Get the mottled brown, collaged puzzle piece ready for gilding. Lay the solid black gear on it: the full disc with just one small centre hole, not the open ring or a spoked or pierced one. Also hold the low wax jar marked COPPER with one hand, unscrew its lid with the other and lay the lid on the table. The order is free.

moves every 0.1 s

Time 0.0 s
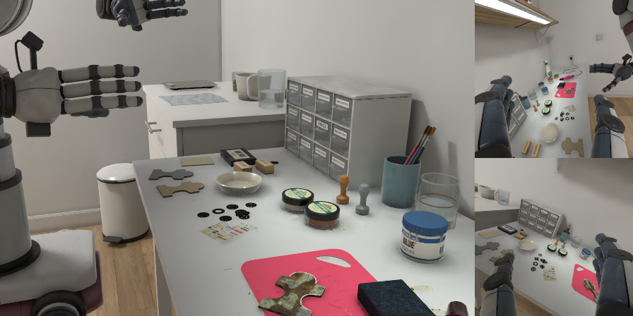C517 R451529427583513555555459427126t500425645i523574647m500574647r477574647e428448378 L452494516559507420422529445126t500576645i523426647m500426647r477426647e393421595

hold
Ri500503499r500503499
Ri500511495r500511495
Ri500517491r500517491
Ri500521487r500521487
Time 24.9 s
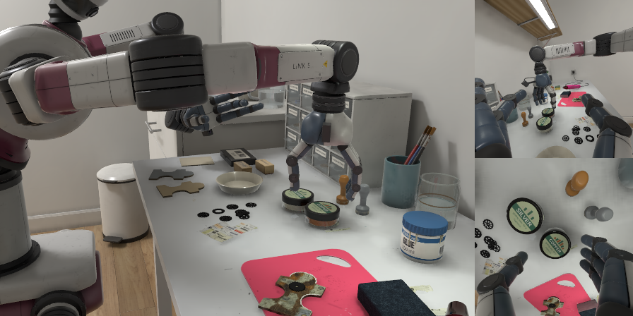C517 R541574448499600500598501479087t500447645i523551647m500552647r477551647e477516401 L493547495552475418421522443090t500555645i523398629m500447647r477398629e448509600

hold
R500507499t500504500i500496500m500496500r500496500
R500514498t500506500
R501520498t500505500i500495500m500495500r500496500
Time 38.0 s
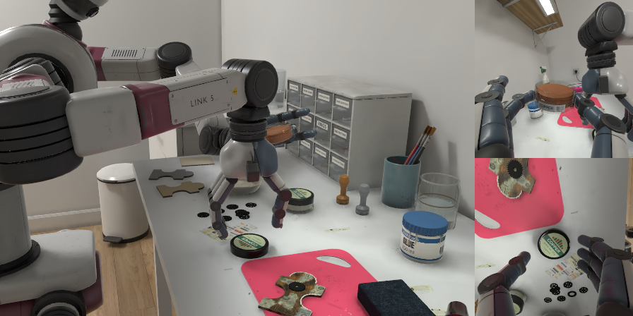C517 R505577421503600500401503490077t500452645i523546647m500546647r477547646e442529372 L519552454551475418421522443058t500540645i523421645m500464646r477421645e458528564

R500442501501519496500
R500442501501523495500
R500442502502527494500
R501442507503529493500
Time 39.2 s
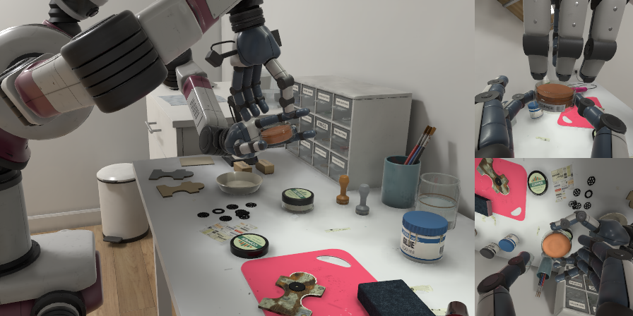C517 R516538451527596499445516582078t500451645i523547647m500547647r477547647e463511387 L519552454551475418421522443058t500540645i523421645m500464646r477421645e458528564

R505517501i500498500m500498500r500498500
R504515500i500497500m500497500r500497500
R503513500t500503500
R503509500t500509500i500495500m500495500r500495500
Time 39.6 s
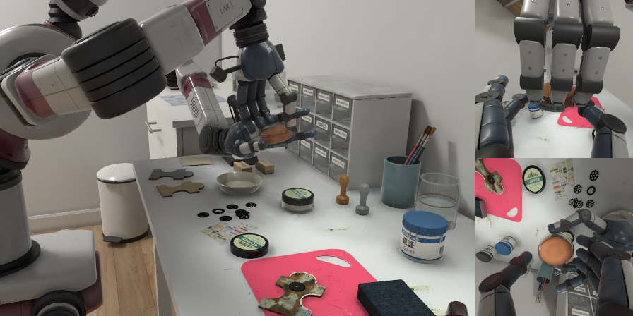C517 R518544452527596499446516582071t500455645i523544647m500544647r477544647e463513387 L519552454551475418421522443058t500540645i523421645m500464646r477421645e458528564

R502505500t500502500i500499500m500498500r500498500
R501503500t500503500i500497500m500496500r500496500
Rt500505500i500495500m500495500r500495500
Rt500505500
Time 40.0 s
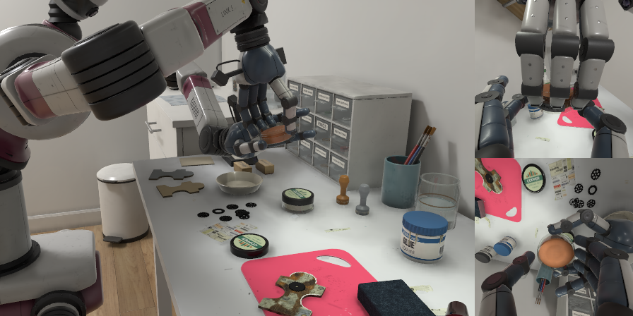C517 R518545452527596499446516582064t500459645i523540647m500541647r477540647e463513387 L519552454551475418421522443058t500540645i523421645m500464646r477421645e458528564

Rt500505500i500495500m500501500r500495500
Rt500505500i500495500m500501500r500495500
Rt500505500i500495500r500495500
Rt500505500i500495500r500495500
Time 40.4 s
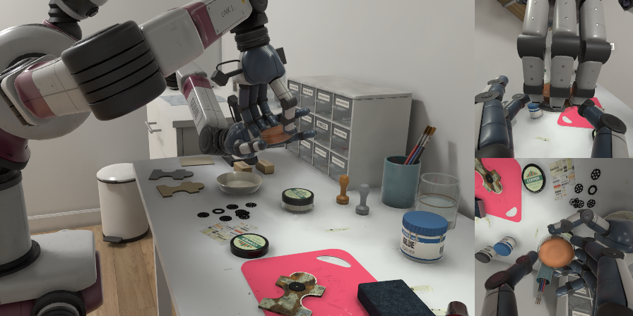C517 R518545452527596499446516582059t500465645i523534647m500542647r477534647e463513387 L519552454551475418421522443058t500540645i523421645m500464646r477421645e458528564

Rt500500499i500495500r500495500
Rt500499500i500495500r500499500
Rt500503500i500499500m500499500
Rt500509499i500498499m500496500r500497499
Rt500514497i500495499m500494500r500494499
Rt500515497i500493499m500493500r500493499
Ri500492499m500492500r500492499
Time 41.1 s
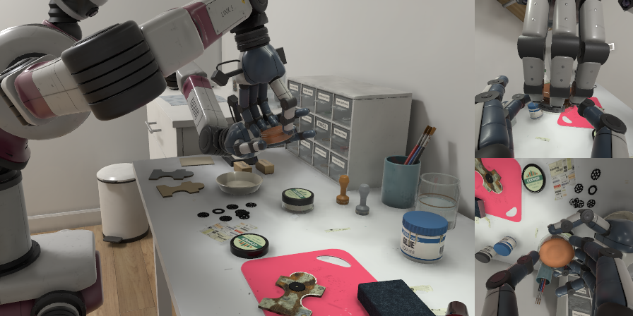C517 R518545452527596499446516582056t500467645i523532647m500541647r477533647e463513387 L519552454551475418421522443058t500540645i523421645m500464646r477421645e458528564

Rm500492499
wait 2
Lt500485498m500522496
Lt500501500m500501500
Lt500502500m500499500
Lt500503500m500498500
Lt500503500m500497500
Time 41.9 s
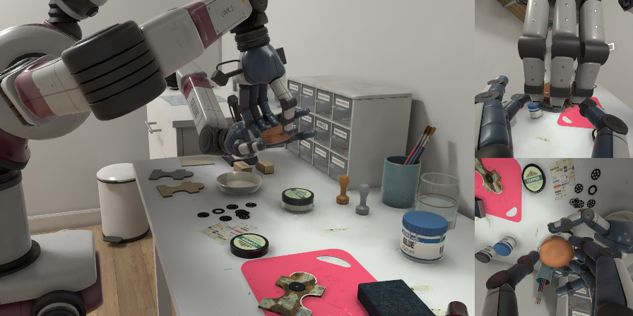C517 R518545452527596499446516582055t500467645i523532647m500540647r477532647e463513387 L519552454551475418421522443064t500543645i523421645m500461647r477421645e458528564

Lt500507500i500493497m500492500r500493497
Lt500512500i500486492m500489500r500486492
Lt500508500i500483489r500483489
Li500486490r500486490
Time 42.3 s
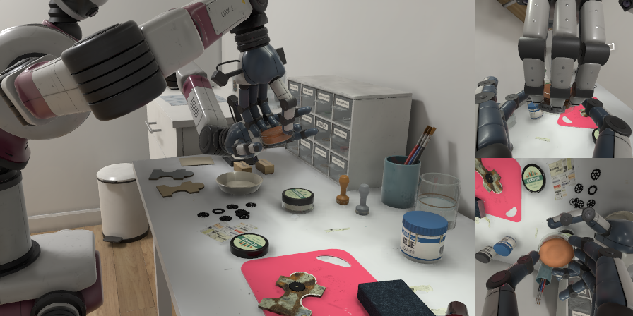C517 R518545452527596499446516582056t500467645i523532647m500540647r477532647e463513387 L519552454551475418421522443083t500552645i523407637m500451647r477407637e458528564

Li500489492r500489492
Li500493494r500493494
hold
Li500498498r500498498
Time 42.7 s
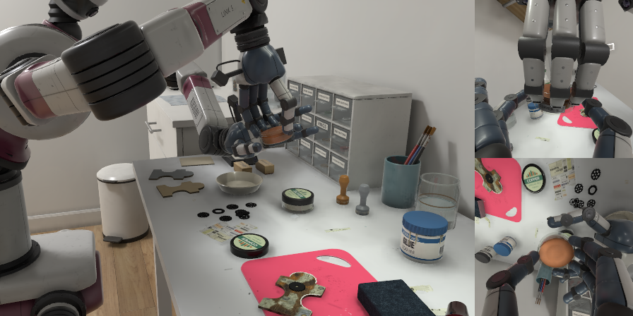C517 R518545452527596499446516582056t500467645i523532647m500540647r477532647e463513387 L519552454551475418421522443084t500552645i523399630m500450647r477399630e458528564

hold
L498501503i500499499r500499499
L495502508
R501498498 L489504517
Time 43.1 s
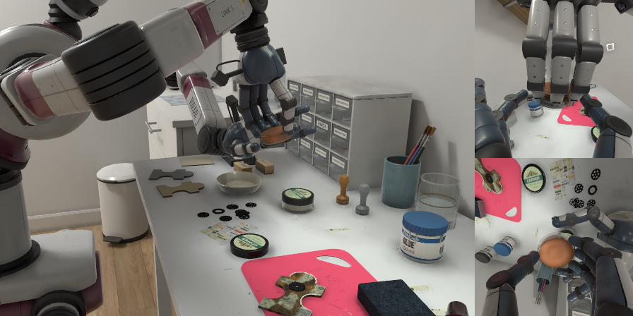C517 R518545452527596499446516582056t500467645i523532647m500540647r477532647e463513387 L518552456551475418421522443084t500552645i523398629m500450647r477398629e458528566

R503496495 L483506527
R510496492500498500500 L479504533
R521498491498493501500 L477499535
R531504493496485503500 L477494535
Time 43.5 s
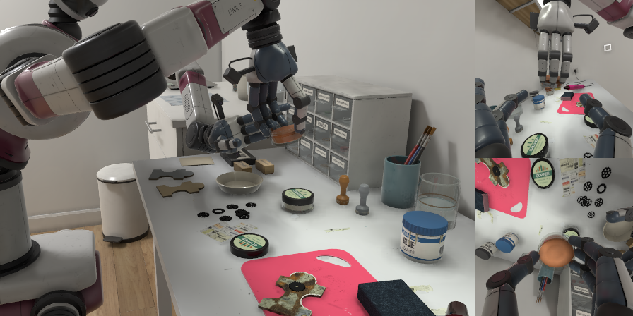C517 R524544448526597500439516578056t500467645i523532647m500540647r477532647e464513387 L508553471552475418421522443084t500552645i523398629m500450647r477398629e456525579

R537510497494476506500 L478489535
R536518500493468507500e522504521 L479483533
R532526502493462507500e520506520 L479478531
R525533502493460508500e517507518 L482478527
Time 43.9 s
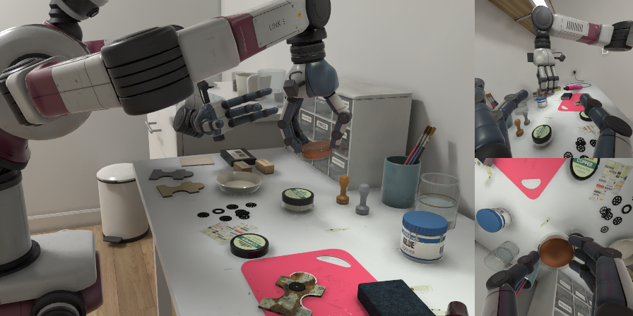C517 R539553448514599500409513538056t500467645i523532647m500540647r477532647e472514395 L500546485552475418421522443084t500552645i523398629m500450647r477398629e452517594

R517536501494460508500e514510515 L485480523
R510541500496462508500 L489486516
R506543500498466507500 L494491510
R503540500499475505500 L496495505
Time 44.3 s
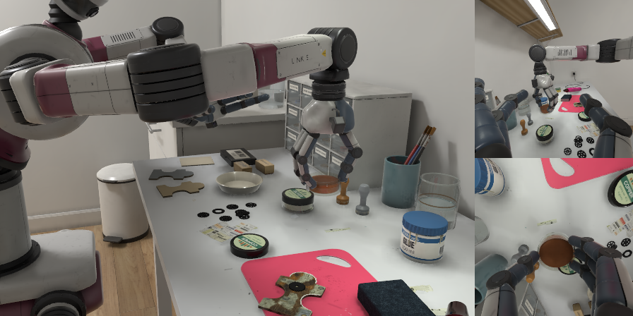C517 R542571448502600500401502486055t500467645i523532647m500540647r477532647e477518401 L496541491552475418421522443084t500552645i523398629m500450647r477398629e448511602

R501535500500486502500
R500530500500494501500
R500524500
R500517500
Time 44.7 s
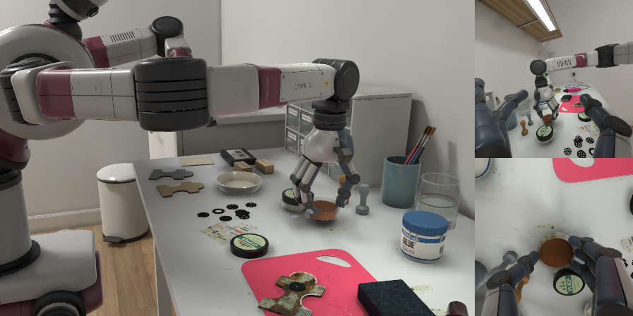C517 R543582448500600500403500478055t500467645i523532647m500540647r477532647e478522401 L496540491551475418421522443084t500552645i523398629m500450647r477398629e447511602

R500510500
R500506500t500507499i500496500m500496500r500496500
Rt500499500i500499500m500499500r500499500
Rt500498500i500502500m500502500r500501500
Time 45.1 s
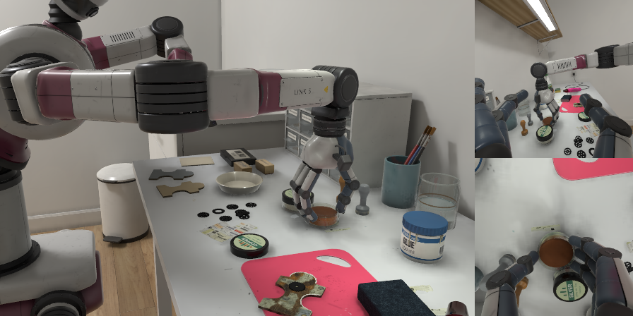C517 R543585448500600500402500478057t500466645i523532647m500541647r477533647e478523401 L495540491551475418421522443084t500552645i523398629m500450647r477398629e447511602

Rt500498500i500503500m500503500r500503500
Rt500497500i500504500m500504500r500504500
Rt500492500i500508500m500506500r500508500
Rm500503500
Rt500495500m500499500
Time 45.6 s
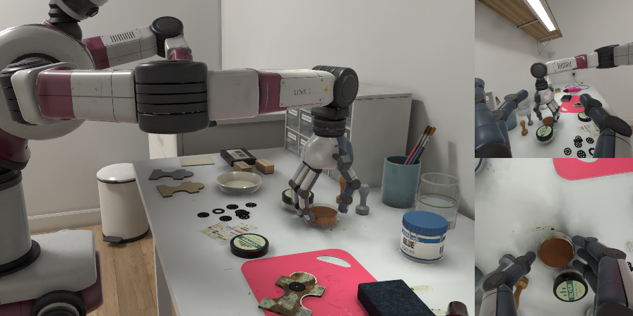C517 R543585448500600500402500478067t500461645i523538647m500546647r477538647e478523401 L496540491551475418421522443084t500552645i523398629m500450647r477398629e447511602

Rm500496500r500502500
Rm500495500
hold
hold
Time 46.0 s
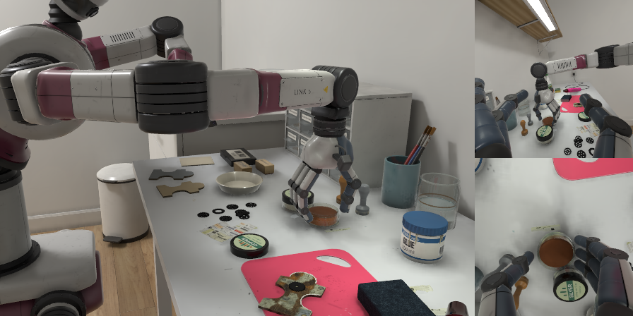C517 R543585448500600500402500478067t500458645i523541647m500542647r477541647e478523401 L496540491551475418421522443084t500552645i523398629m500450647r477398629e447511602

R500494500t500494500i500505500m500504500r500505500
R499486500
R497473500500500499500e497494497
R494462500500500497500t500496500i500504500m500504500r500503500e493490493
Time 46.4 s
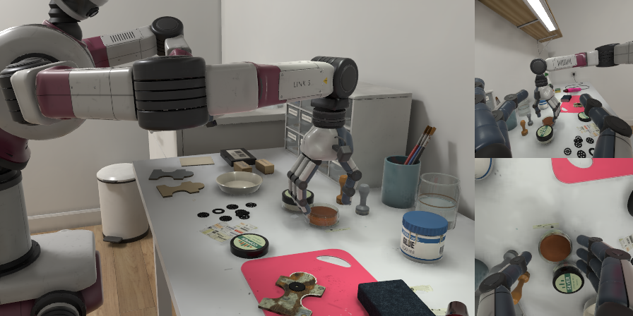C517 R542581448501600500402501478073t500454645i523545647m500545647r477545647e478522401 L496540491551475418421522443084t500552645i523398629m500450647r477398629e447511602

R485457500500500494500t500489500i500511500m500511500r500511500e488488486
R475458500500500492500t500488500i500512500m500512500r500512500e483490480
R464465500500500491500
R457471500500500490500
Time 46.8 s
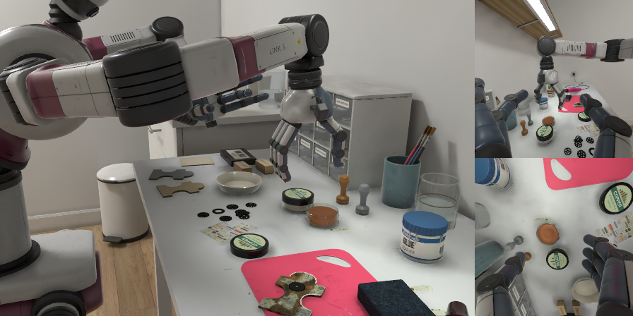C517 R532562448513599500403513478095t500443645i523556647m500556647r477556647e470518392 L496541491551475418421522443084t500552645i523398629m500450647r477398629e447511602

R456479500500500489500i500502499
R462485500500500490500
R472491501500500492500
R482495501500500493500
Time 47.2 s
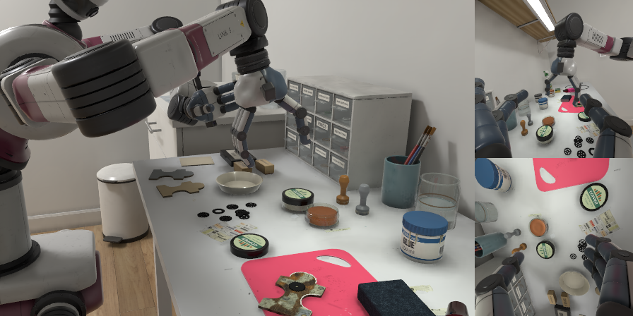C517 R518555448527596499406526478098t500441645i523558647m500557647r477557647e460518383 L496540491551475418421522444084t500552645i523398629m500450647r477398629e447511602

R491498500
hold
hold
hold
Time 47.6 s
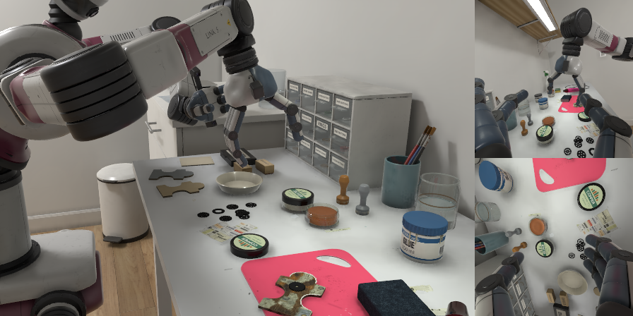C517 R515554448532595499407531478099t500441645i523558646m500557647r477557647e458518382 L496540491551475418421522443084t500552645i523398629m500450647r477398629e447511602

hold
hold
hold
hold
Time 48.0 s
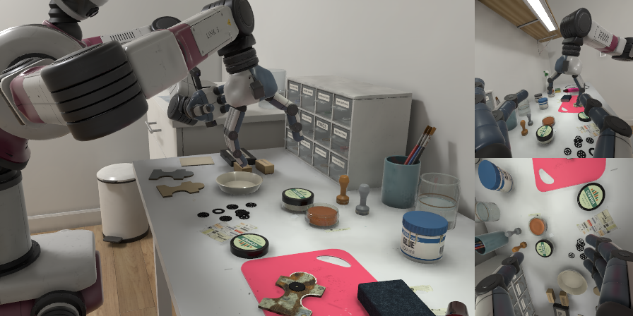C517 R515554449531595499407531478099t500441645i523558646m500557647r477557647e458518382 L496540491551475418421522443084t500552645i523398629m500450647r477398629e447511602

hold
hold
hold
hold
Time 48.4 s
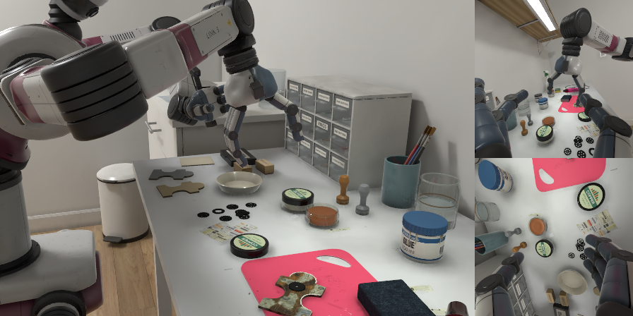C517 R515554449531595499407531478099t500441645i523558646m500557647r477557647e458518382 L496540491551475418421522443084t500552645i523398629m500450647r477398629e447511602

done
